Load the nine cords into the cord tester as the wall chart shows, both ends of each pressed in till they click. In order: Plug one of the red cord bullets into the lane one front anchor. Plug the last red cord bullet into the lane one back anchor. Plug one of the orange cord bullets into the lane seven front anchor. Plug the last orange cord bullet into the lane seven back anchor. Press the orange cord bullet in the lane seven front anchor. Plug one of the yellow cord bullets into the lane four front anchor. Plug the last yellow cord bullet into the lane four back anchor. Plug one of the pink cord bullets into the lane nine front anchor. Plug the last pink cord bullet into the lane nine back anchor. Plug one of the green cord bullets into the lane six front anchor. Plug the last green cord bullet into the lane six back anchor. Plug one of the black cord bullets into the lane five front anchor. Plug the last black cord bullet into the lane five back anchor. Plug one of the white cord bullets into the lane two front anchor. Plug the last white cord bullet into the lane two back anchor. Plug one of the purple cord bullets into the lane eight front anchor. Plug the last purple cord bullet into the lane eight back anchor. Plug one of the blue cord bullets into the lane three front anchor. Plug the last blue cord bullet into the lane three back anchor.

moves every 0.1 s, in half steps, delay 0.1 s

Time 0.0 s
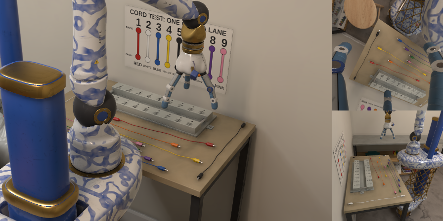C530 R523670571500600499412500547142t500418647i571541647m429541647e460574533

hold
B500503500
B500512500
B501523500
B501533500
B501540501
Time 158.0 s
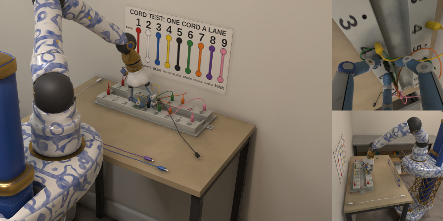C530 R493722658533594504592467520034t500474646i521512646m479512647e415615621

R511438482498486504500
R527446459496472510500t500502500i499499500m501499500
R544464436494458514500t500505500i496498500m504498500
R555484424493448516500t500505500e598442453
R555496422491442518500t500502500i498499500m501500500e601462460
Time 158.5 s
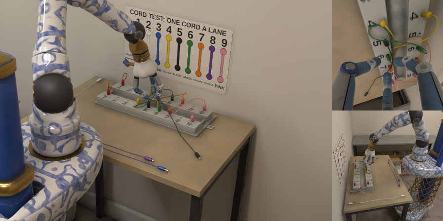C530 R498709650526596508588473539029t500477647i520511646m481511646e425601611

R553504424487438518500t500501500i499499500m501499500
R551506426487438516500t500501500i499499500m501499500
R550504430484438515500
R548504430482438513500
R548506432480438509500i499500500
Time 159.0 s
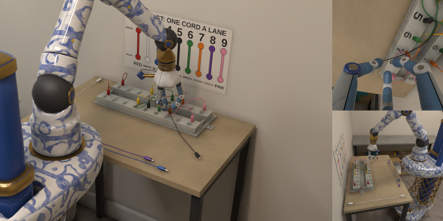C530 R512710629505600506555492583022t500481647i517509646m484509646e449596603

R548506432478436507500
R548506432478438505500
R548506430478440503500e530516501
R546506430480444501500e524514499
R546508432482450499500e522510495
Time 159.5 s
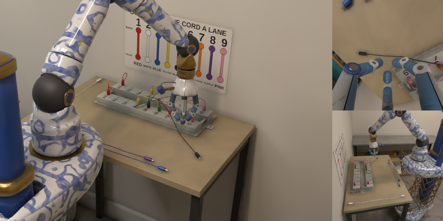C530 R524711610500599488500512599021t500481647i516509646m484509646e462599601

R540520439484458497500e524510497
R534530449488464494500e522514501
R521540467492474496500
R511544484494484496500
R504538496496492496500
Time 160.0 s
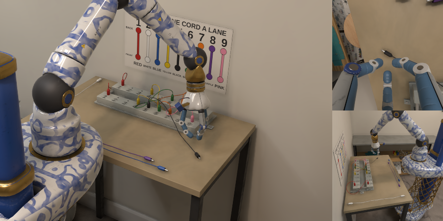C530 R534718595508597477464524590021t500481647i516509646m484509646e468603601

R500528498
hold
R500504500500500500500
hold
hold
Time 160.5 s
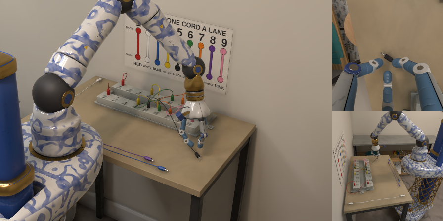C530 R535724594510596476461526588021t500481647i516509646m484509646e470606603

R498516500502504500500
R498532498502506500500
R500532500500504500500
R500524500
R500518500
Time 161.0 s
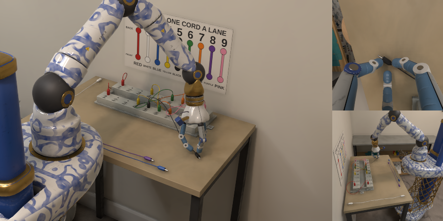C530 R535729594510597476464526589021t500481647i516509646m484509646e472609604

R500514498
R502506498
R502502496498500500500
R502506494486500496500
R502510494474500489500t500502500i498499500m502499500
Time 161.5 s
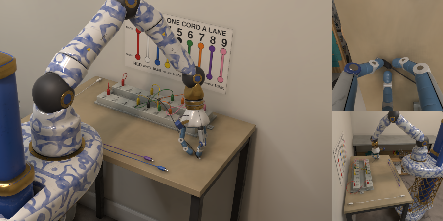C530 R535732594510596475464527589020t500482646i516509646m484509646e474611605

R500510496466500487500t500499500i496498500m504498500
R502510496466500487500
R504508494480500491500i498499501m503499501
R502506494492500496500t500503499i499501500m501501500
R502506494t500505499i497500499m503500499
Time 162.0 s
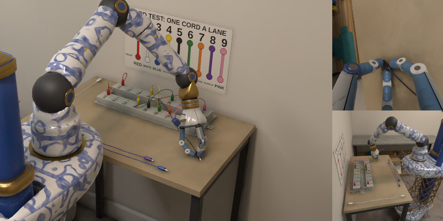C530 R536732592518586453468550580014t500481646i512505645m488505645e465622618

R502504496
R502496496
R500486496
R500476498t500502499i496499498m503499498e488488500
R500468500
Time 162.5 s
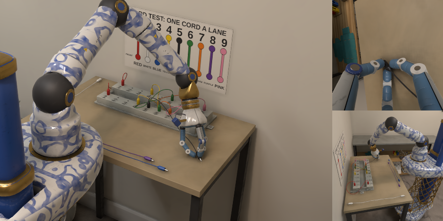C530 R536731591518586452468551580012t500485646i512506645m488506645e464622618

R500462500
R500460500
R500472500
Ri496500499m504499499
hold
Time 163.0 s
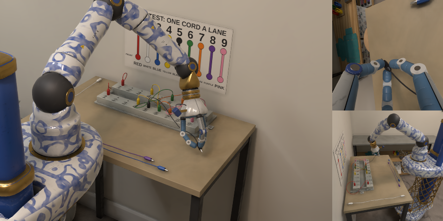C530 R536722591519586452468551580011t500485645i512506645m488506645e461617616

hold
Ri496499498
R500498500i495499497m506499497
R498484502500502500500t500507497i487494493m513495493
R494466504502506500500t500514492i480490486m521490485
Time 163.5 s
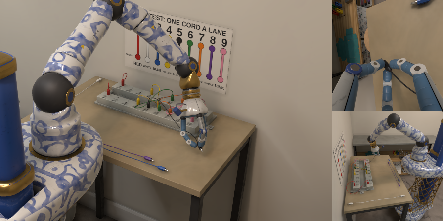C530 R536722591518586452468551580011t500485645i511506645m488506645e461617616

R477458519508516502500t500516491i477488483m524489483
R457458540514526506500i477489483
R438466556518538507500t500513493i477490484
R424478567524550507500e474474489
R420486569528558505500i477491484e472474489
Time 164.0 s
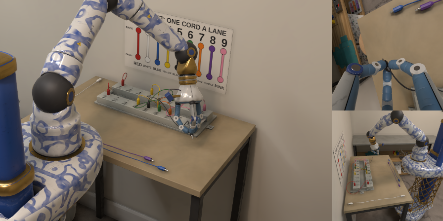C530 R527712599508590458483543589007t500488644i510504644m490505644e457609613

R422490567530560501500
R424490565532562499500
R424490563534562495500
R428490563532562491500
R432490564532564489500e441464474
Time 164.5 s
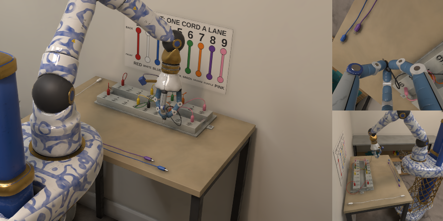C530 R506710618494599485535516592007t500488644i510505644m489505644e447599608

R440492572529564485500
R453492580525562481500i476492484m524491484
R473494589523562477500
R491496596521562475500
R508498602517560473500
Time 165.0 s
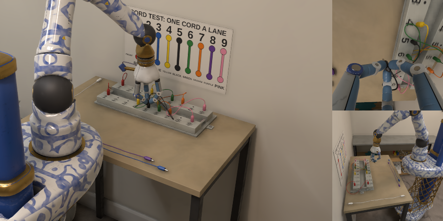C530 R493708639510599510580486558007t500488644i510505644m489505644e430594605

R522500603513558472500e420582567
R534500603511552472500e430602572
R538500601507544476500e450614570
R537506593505534480500t500512494i476492484m525491483
R533514581504522486500
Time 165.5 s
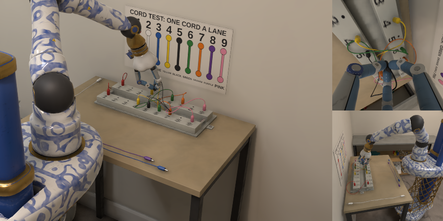C530 R500707666538592508592461509007t500489644i510505644m489505644e412616621

R526530557502510492500t500515491i479488485m522488485
R517542531
R508542514
R504534504
R502520500
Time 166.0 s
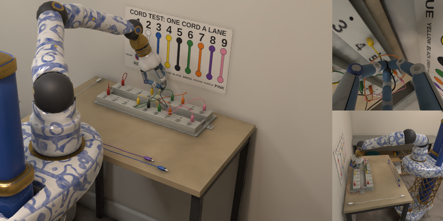C530 R505715679545589505589455499007t500489644i510505644m489505644e415633629

hold
hold
hold
hold
R500506502494502502500
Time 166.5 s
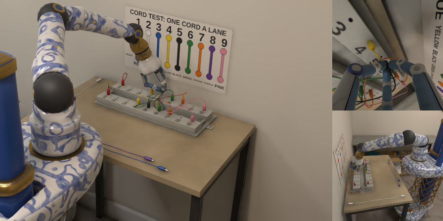C530 R505717679546589505589454500007t500489644i510505644m489505644e416634630

R502510502488504504500
R502510502
R500508500
R498510498
R500512500
